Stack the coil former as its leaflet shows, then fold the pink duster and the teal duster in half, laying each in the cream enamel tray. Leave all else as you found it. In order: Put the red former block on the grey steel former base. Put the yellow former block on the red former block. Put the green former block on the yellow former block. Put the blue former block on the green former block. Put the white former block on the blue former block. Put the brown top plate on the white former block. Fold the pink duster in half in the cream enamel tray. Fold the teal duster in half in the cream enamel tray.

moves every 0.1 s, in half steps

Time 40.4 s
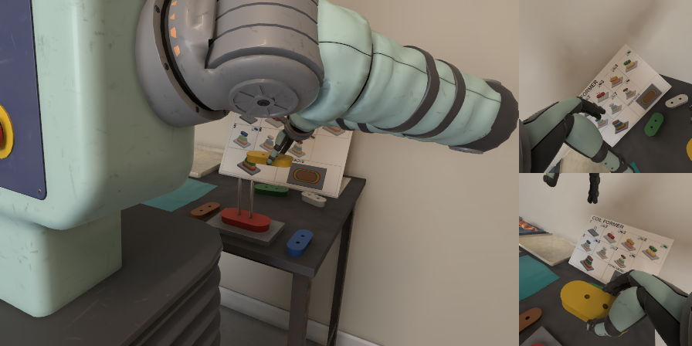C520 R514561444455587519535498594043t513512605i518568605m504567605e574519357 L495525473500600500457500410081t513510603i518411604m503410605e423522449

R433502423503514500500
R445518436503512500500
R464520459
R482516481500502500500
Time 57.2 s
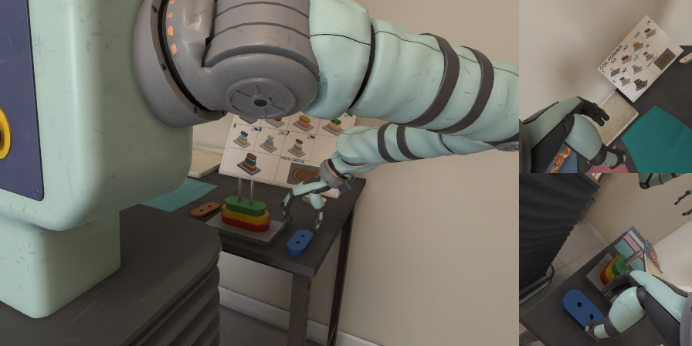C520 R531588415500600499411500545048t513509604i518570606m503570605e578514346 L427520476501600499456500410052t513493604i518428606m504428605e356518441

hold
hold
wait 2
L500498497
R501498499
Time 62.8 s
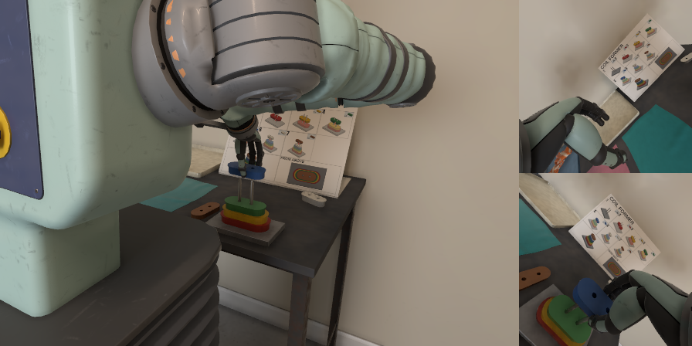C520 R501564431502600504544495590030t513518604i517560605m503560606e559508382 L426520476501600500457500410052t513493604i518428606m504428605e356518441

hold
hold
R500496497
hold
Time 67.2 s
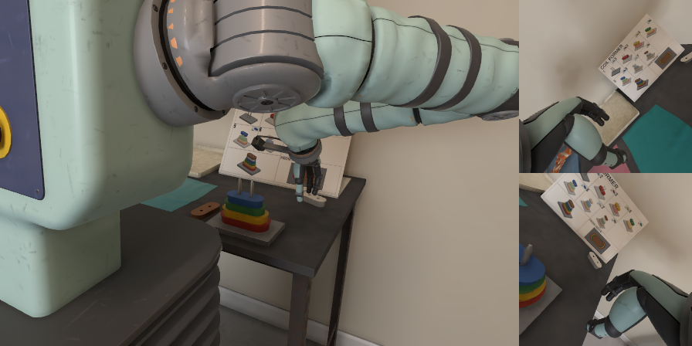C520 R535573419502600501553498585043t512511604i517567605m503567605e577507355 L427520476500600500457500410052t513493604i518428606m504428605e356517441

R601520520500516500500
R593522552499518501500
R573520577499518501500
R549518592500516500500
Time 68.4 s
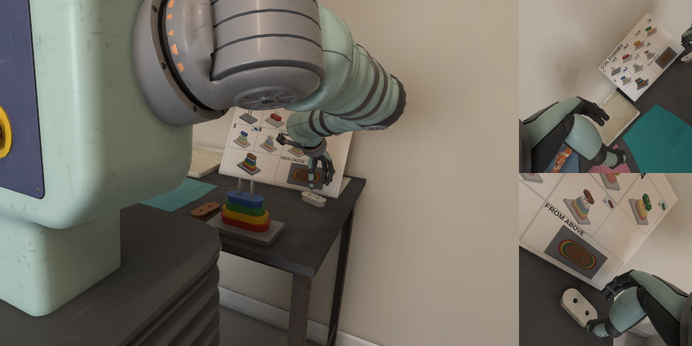C520 R549587472500600499573501568043t512511604i517567605m503567605e552518387 L426520476500600500457500410052t513493604i518428606m504428605e356517441

R494508506
hold
R497498497
hold
hold
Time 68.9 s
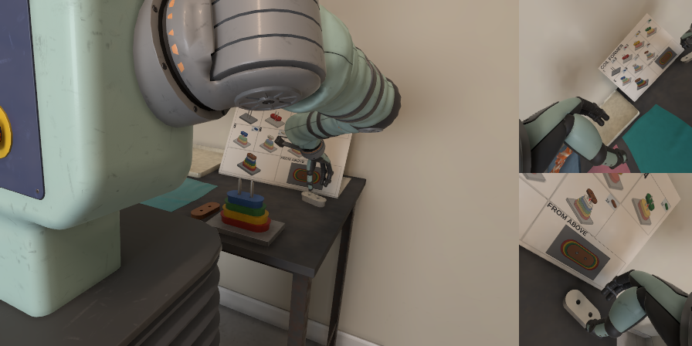C520 R549588473500600500573500569043t512511604i517567605m503567605e550519388 L426520476500600500457500410052t513493604i518428606m504428605e356517441

R499504499
R499514499
R500526497
R500534497
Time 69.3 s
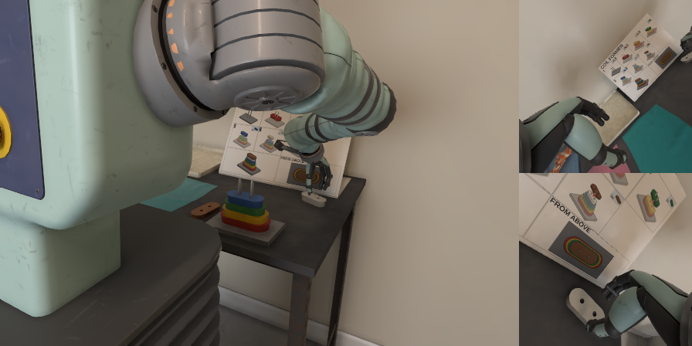C520 R548592473500600500573500569043t512511604i517567605m503567605e549521388 L426520476500600500457500410052t513493604i518428606m504428605e356517441

R500534497
R500528497
R500518497
R499510496
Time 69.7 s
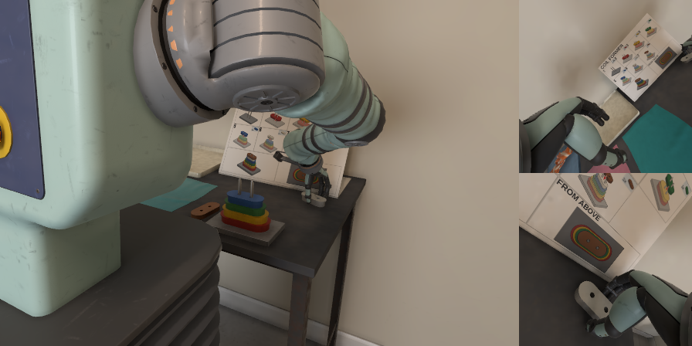C520 R548599473500600500573500569043t512511604i517567605m503567605e546526389 L426520476500600500457500410052t513493604i518428606m504428605e356517441

R502502496
hold
hold
Rt500503500i500497500m500497500
Rt500505500i500495500m500495500
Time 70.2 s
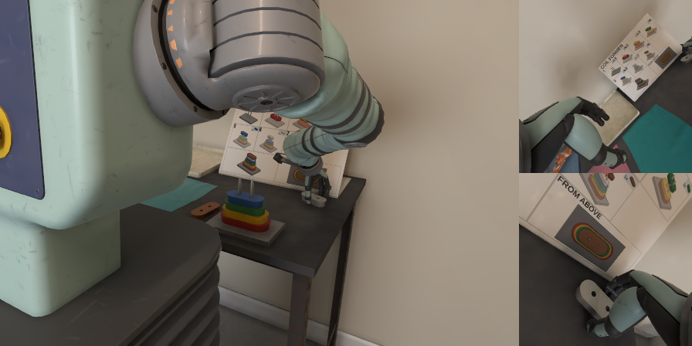C520 R548600473500600500573500569041t513512604i517566605m503566605e545526389 L426520476500600500457500410052t513493604i518428606m504428605e356517441

Rm500495500
Rt500505500i500495500m500495500
Rt500504500i500496500m500495500
Rt500504500i500496500m500495500
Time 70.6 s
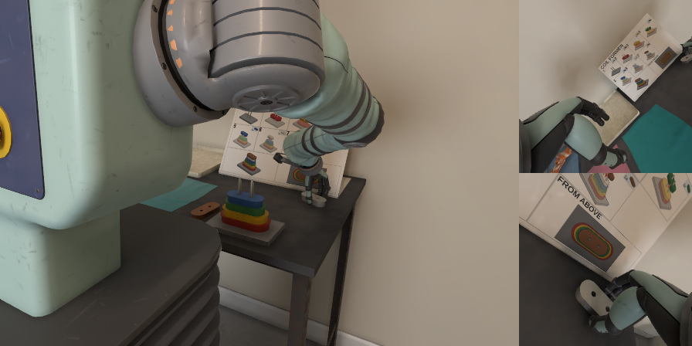C520 R548600473500600500573500569030t513518604i517560605m503560606e545526389 L426520476500600500457500410052t513493604i518428606m504428605e356517441

Rt500504500i500496500m500494500
Rt500504500i500496500m500494500
Rt500499500i500496500m500500499
Rt500504499i500499500m500498499
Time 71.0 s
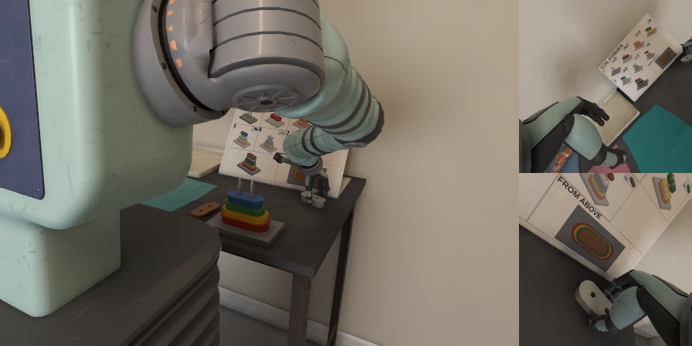C520 R548599473500600500573500569027t513517605i517557605m503557606e545526389 L426520476500600500457500410052t513493604i518428606m504428605e356517441

Rt501511498i500496499m501497499
Rt501518496i500493498m501494499
Rt501517496i500491498m501494498
Rt501517495i500490497m500492497
hold
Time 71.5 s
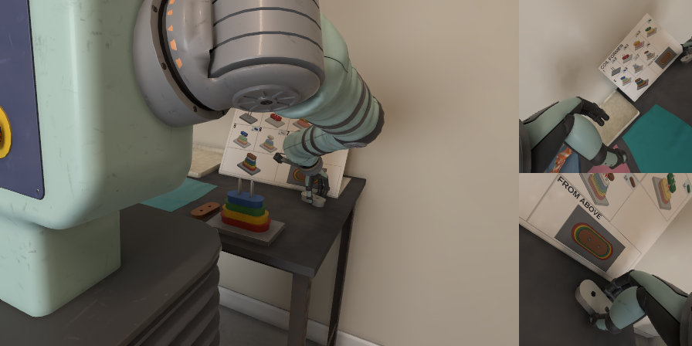C520 R548600473500600500573500569024t513521604i518557605m504557606e545526389 L426520476500600500457500410052t513493604i518428606m504428605e356517441

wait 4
R502496496
hold
hold
R500484497
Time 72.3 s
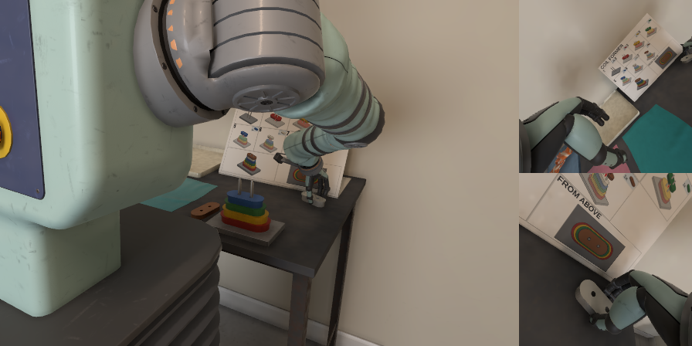C520 R548600473500600500573500569024t513520604i518557605m503557606e545526388 L426520476500600500457500410052t513493604i518428606m504428605e356517441

R497466494
R490442487500498500500e527464496
R481422480500496500500
R470406471500494500500
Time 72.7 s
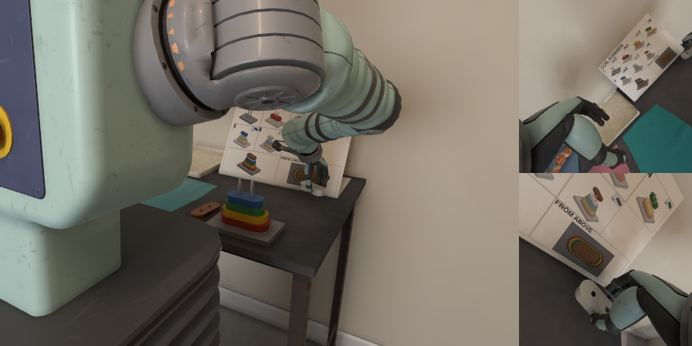C520 R546588471500600500572500570024t513520604i518557605m503557606e552519387 L426520476500600500457500410052t513493604i518428606m504428605e356517441

R461396462500492500500
R456394456500490500500e536438483
R450400453500488500500e527438485
R441422446500486500500
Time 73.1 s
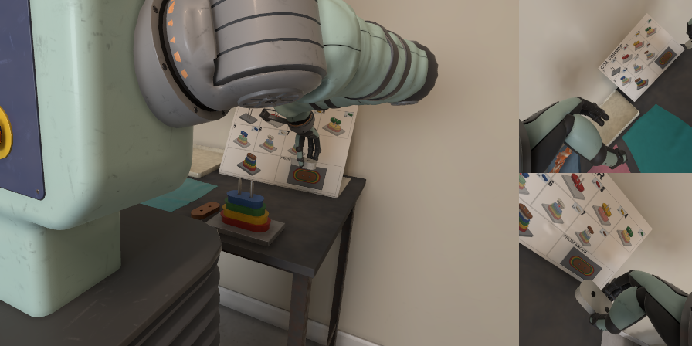C520 R536566462501600502566498575024t513520604i518557605m503557606e560506382 L426520476500600500457500410052t513493604i518428606m504428605e356517441

R431444436500486500500
R420470427499484499500
R413490420499480499500
R410500417500480500500
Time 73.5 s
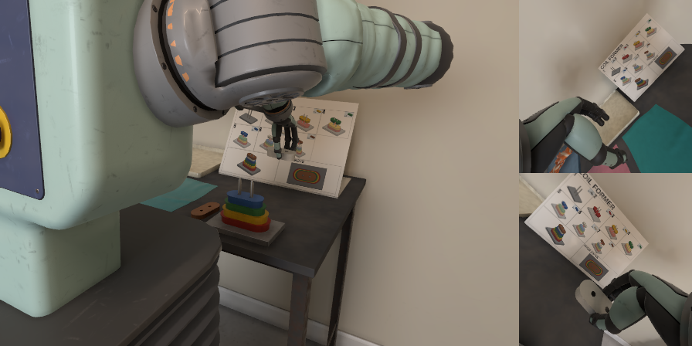C520 R519559447502600503556497583024t513520604i518557605m503557606e563501380 L426520476500600500457500410052t513493604i518428606m504428605e356517441

R413508420500480500500
R425516430500484500500
R442520448500488500500
R465520467499492501500
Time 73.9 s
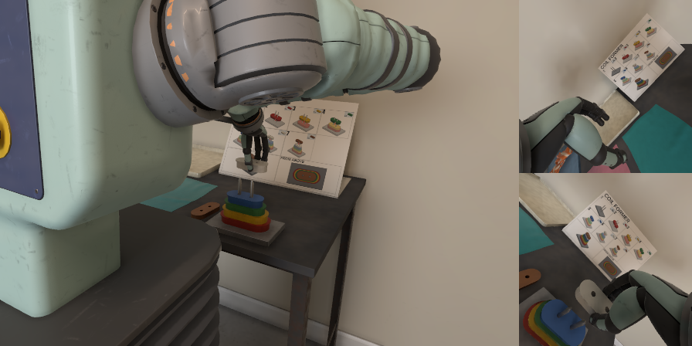C520 R503563433502600504545495589024t513520604i518557605m503557606e559503383 L426520476500600500457500410052t513493604i518428606m504428605e356517441

R485514484499496501500
R496506493
hold
hold
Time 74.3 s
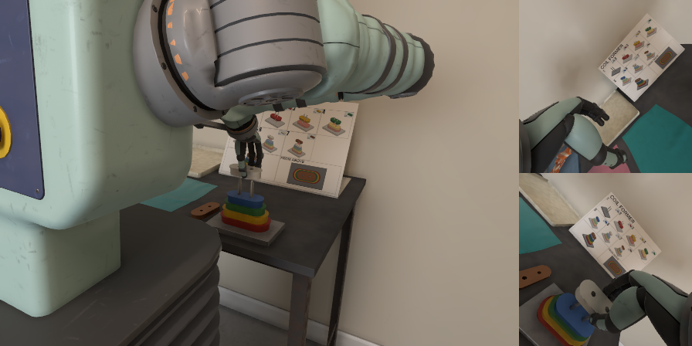C520 R501565431502600503544496590024t513520604i518557605m503557606e559505384 L427520476500600500457500410052t513493604i518428606m504428605e356517441

hold
R501500499500498500500
R501504499499496499500
R501508499500496497500
R501508499
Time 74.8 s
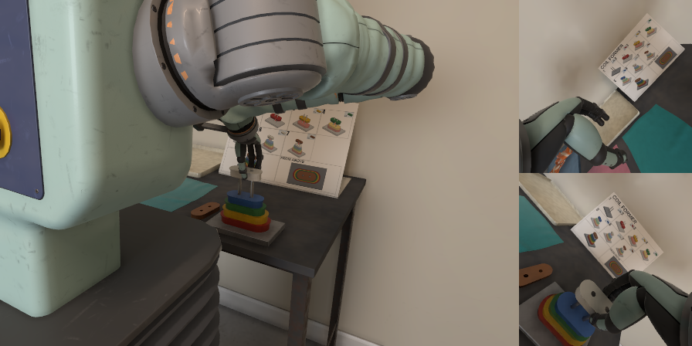C520 R501566431503600503542496591024t513520604i518557605m503557606e559506384 L426520476500600500457500410052t513493604i518428606m504428605e356517441

R500508497
R500508497
R500508497
R500506497
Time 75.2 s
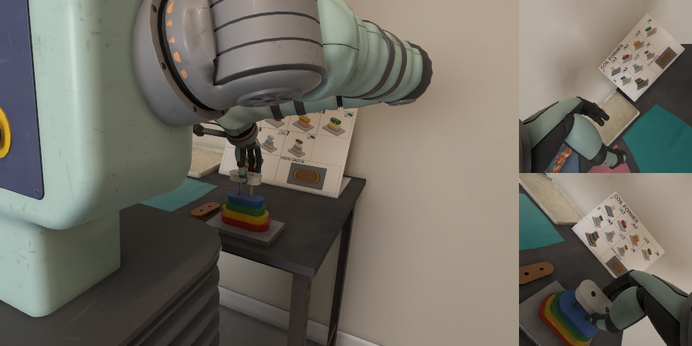C520 R501569431503600503542496591024t513520604i518557605m503557606e558508384 L426520476500600500457500410052t513493604i518428606m504428605e356517441

hold
hold
hold
R500508497
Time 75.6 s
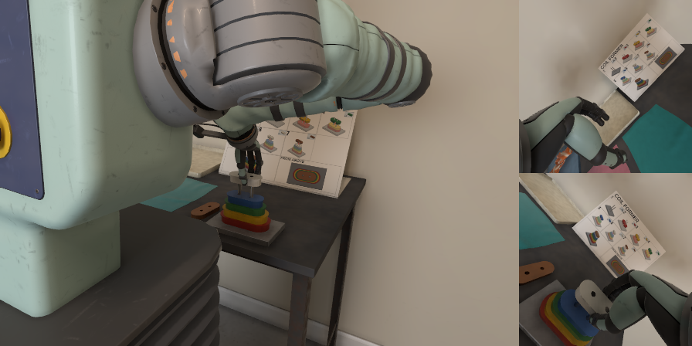C520 R501570431503600503542496591024t513520604i518557605m503557605e558508384 L426520476500600500457500410052t513493604i518428606m504428605e356517441

R500520497e500510500
R500528497
R500530497
R500522497
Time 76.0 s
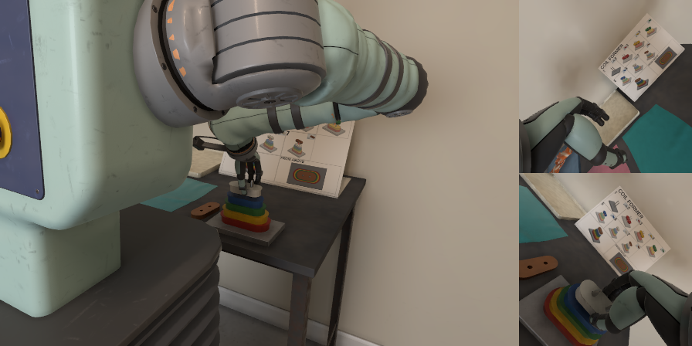C520 R501576431503600503542496591024t513521604i518557605m503557606e558512384 L426520476500600500457500410052t513493604i518428606m504428605e356517441

R500512497t501512497i500492498m500494498
Rt500504499i500497499m500498499
Rt500499500i500501500m500501500
Rt500499500i500501500m500501500
Rt500498500i500502500m500502500
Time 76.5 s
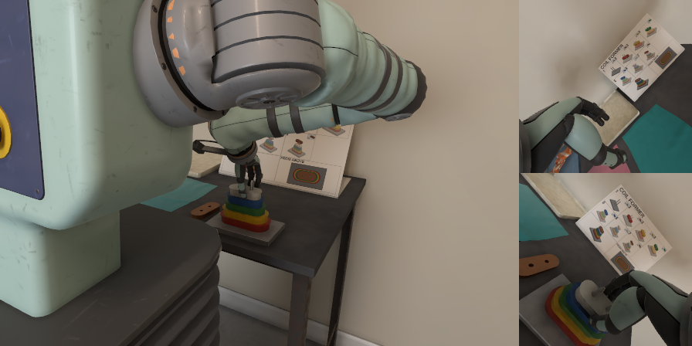C520 R501578431503600503542496591027t513519604i518559605m503558606e557513383 L426520476500600500457500410052t513493604i518428606m504428605e356517441

Rt500498500i500502500m500502500
Rt500494500i500506500m500507500
Rt500495500
hold
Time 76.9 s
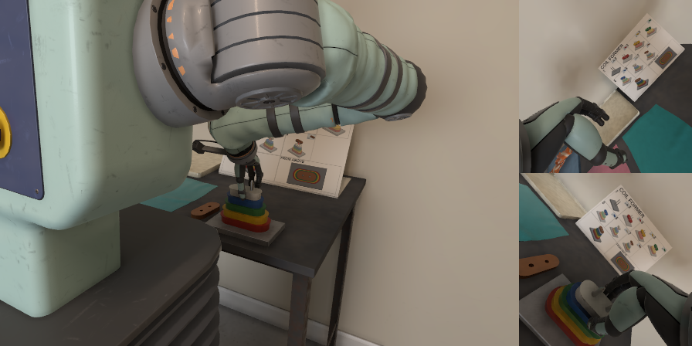C520 R501578431503600503542496591038t512514604i518564605m503565606e557513383 L426520476500600500457500410052t513493604i518428606m504428605e356517441

Ri500502500
hold
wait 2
R500482497 L512510492500510500500t500499500i500498500
R503462494 L524530485500524500500t500494500i500501500m500502500
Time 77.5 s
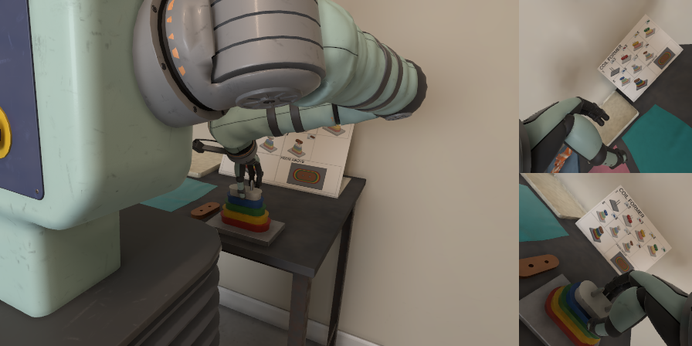C520 R501576431503600503542496591040t512513604i518565605m503566606e558512383 L427522475500600500454500411052t513493604i518428606m504428605e357519441

R514438492 L542554477500544500500t500499500i500500499m500501500e541586494
R529422487 L557572470500560500500t500497500i500501500m500502500e560610485
R556418477499500501500 L567584466500568500500t500501500i500502500m500501500e569612473
R580418471 L572590465500572500500t500501500e573604466
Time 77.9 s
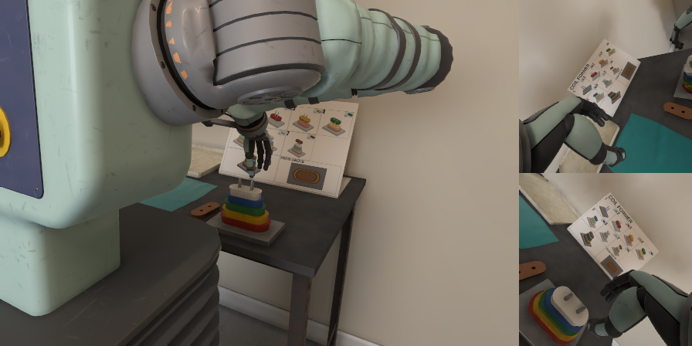C520 R508561429502600503542496591040t512513604i518565605m503566606e565500377 L439537470500600499421500438048t513490605i518428606m504430605e368540437

R594422468499502501500 L573592464500574500500e573590464
R600424466 L572592462503576500500e570572464
R601424464497500500500 L570592464503576500500e570556466
R600424466496500501500 L569590465500574500500e571542474
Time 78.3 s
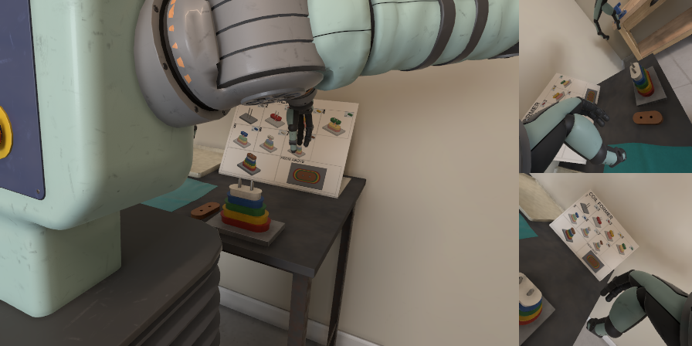C520 R530544421501600502542497591040t512513604i518565605m503566606e577487353 L455559462500600500400500492048t513491605i518430606m504430605e384557429

R598424467 L569592465500574500500e571530479
R598426467497502500500 L567590466501572499500e571522485
R596428470 L556584472501562499500e565514485
R587432472499502501500 L543576478501548499500e556510486
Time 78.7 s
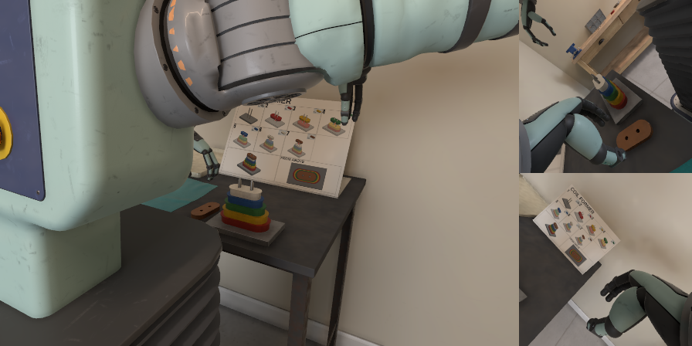C520 R552528414500600501543499590040t512513604i518565605m503566606e578479328 L470580455500600499410500544048t513491605i518430606m504430605e399563425

R564446478 L526552487501530499500
R540466484 L510530493503514500500
R519480493 L500512497
hold
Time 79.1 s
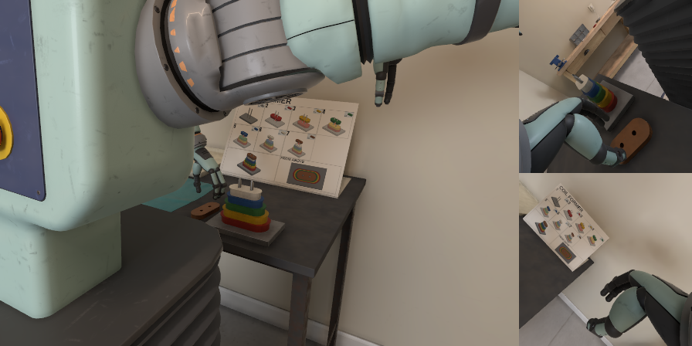C520 R562520411500600500543500590040t512513604i518565605m503566606e577476319 L474589453500600500418500557048t513491605i518430606m504430605e404564423

hold
hold
hold
hold
R496498498 L497496500
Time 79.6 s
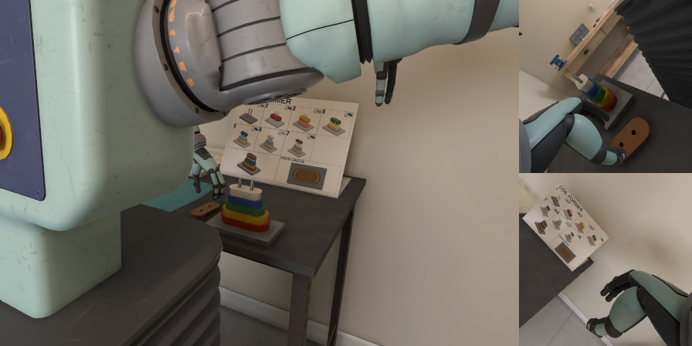C520 R562520411500600500543500590040t512513604i518565605m503566606e577476319 L474588453500600500417500556048t513491605i518430606m504430605e404564423

R494498500 L496496501
hold
L497498500
hold
hold
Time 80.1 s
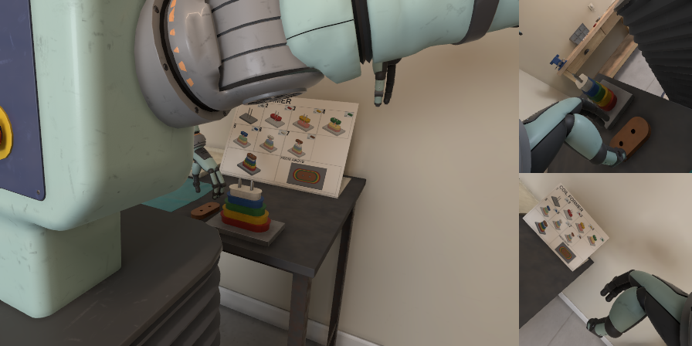C520 R562520411500600500543500590040t512513604i518565605m503566606e577476319 L473588454500600500417500556048t513491605i518430606m504430605e403564423

L499504499
L499514499
L499526499
L499532499
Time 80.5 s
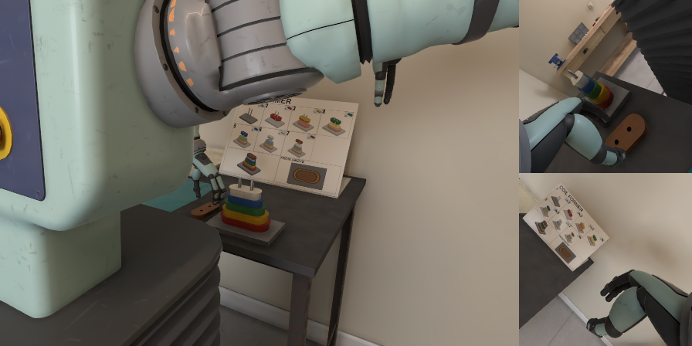C520 R562520411500600500543500590040t512513604i518565605m503566606e577476319 L474593454500600500417500556048t513491605i518430606m504430605e404564422

L499534499
L497530500
L497518500
L499508499
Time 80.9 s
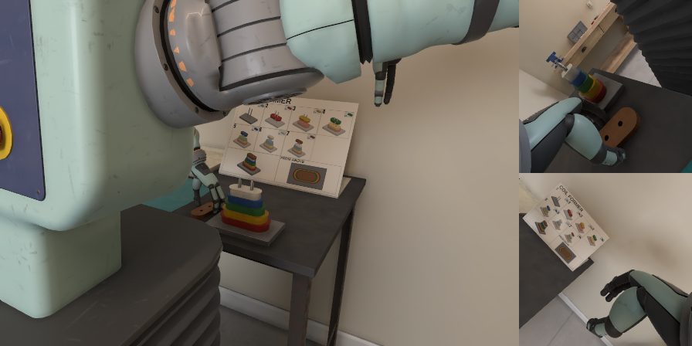C520 R562520411500600500543500590040t512513604i518565605m503566606e577476319 L474599454500600500417500556048t513491605i518430606m504431605e405566419

L499502499
Lm500498500
hold
Lt500497500i500502500m500502500
Lt500495500i500504500m500505500
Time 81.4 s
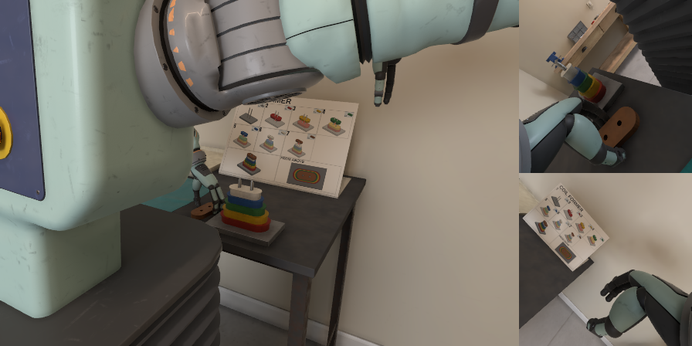C520 R562520411500600500543500590040t512513604i518565605m503566606e577476319 L474600454500600500417500556046t513490605i518431606m504432605e405566419

Li500504500
Lt500495500i500505500m500505500
Lt500496500i500505500m500505500
Lt500501500i500506500m499500500
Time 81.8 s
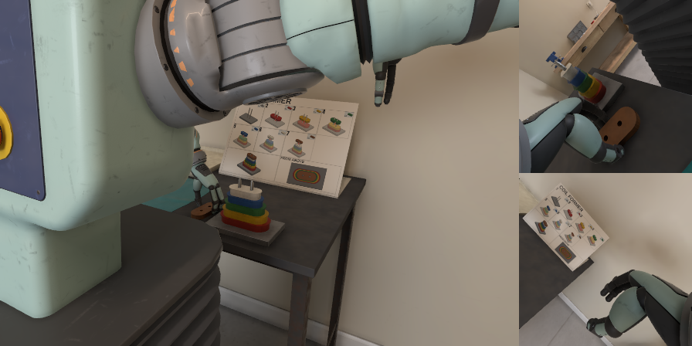C520 R562520411500600500543500590040t512513604i518565605m503566606e577476319 L474600454500600500417500556037t513487605i518436606m504437606e405566419

Li500506500
Lt500495499i500503499m500502499
Lt501487498i500505499m500504499
Lt501480497i500508498m500506499
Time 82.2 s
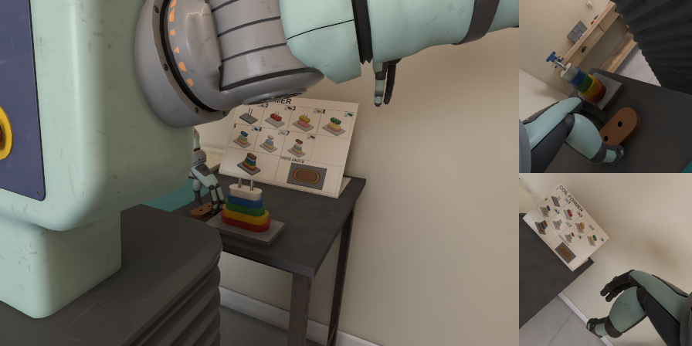C520 R562520411500600500543500590040t512513604i518565605m503566606e577476319 L474600454500600500417500556036t513486604i518438605m503437605e405566419

Lt501482497i500510498
Li500511498m500507499
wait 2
L499486499e507498502
L499470499500498500500e504496504
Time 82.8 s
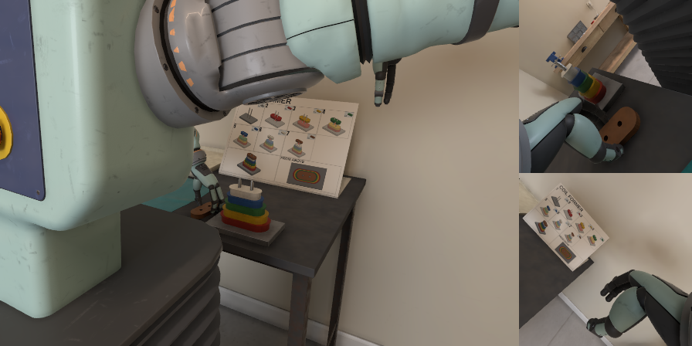C520 R562520411500600500543500590040t512513604i518565605m503566606e577476319 L474599454500600500417500556035t513485605i518438606m503437606e405566419

L502444496499492499500e497492514
L506418492499484499500e492488521
L510398488500474500500e492484524
L516388485500466500500e496480528
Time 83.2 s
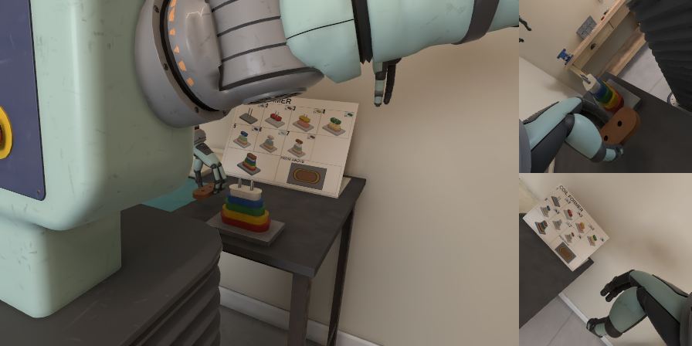C520 R562520411500600500543500590040t512513604i518565605m503566606e577476319 L475582452500600500411500545035t513485605i518438606m503437606e403564423

L517384483499460501500e501474535
L519386482497458500500e505468543
L522398479499454499500e509466538
L525416477499446499500e515470530
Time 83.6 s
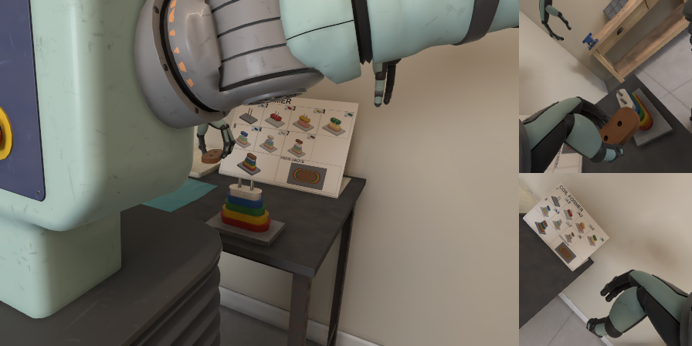C520 R562520411500600500543500590040t512513604i518565605m503566606e577476319 L480558448500600500401500514035t513485605i518438606m503437606e404557431

L529444472499436499500e522484515
L533474468499428499500e531496501
L536494466499422499500e540502490
L536508466500420500500e550506480
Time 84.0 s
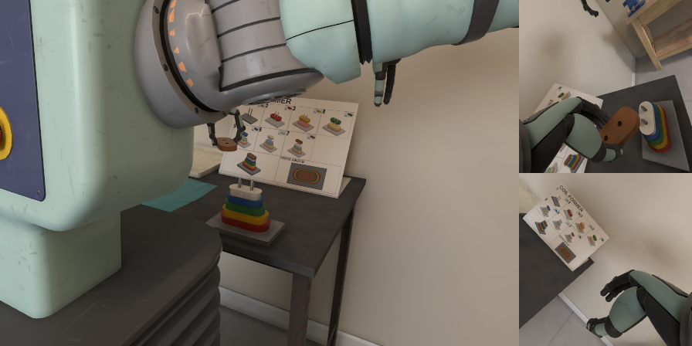C520 R562520411500600500543500590040t512513604i518565605m503566606e577476319 L488551442500600500408500461035t513485605i518438606m503437606e411555432

L538524464500420500500e548500484
L536540466499422499500e541486500
L529546472500434497500e534482507
L520544478500450497500e527486502
